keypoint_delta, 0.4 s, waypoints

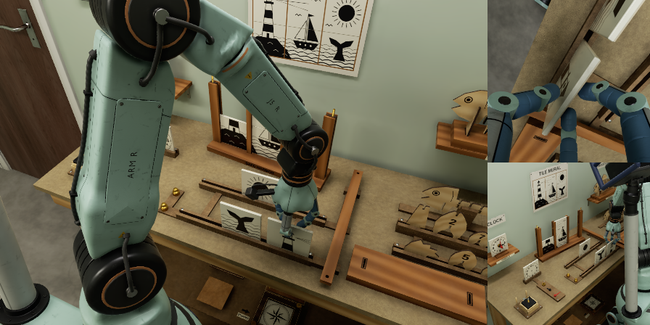R 98 647 513, 0 100 0, 40 0 92, 24, tips 0 -19 147, 17 10 147, -17 10 147. Base. Camera 754, -1 66 75, 100 1 0

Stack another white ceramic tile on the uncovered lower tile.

R500501500506500514494500486t500507500i493496500m507496500 B500500500
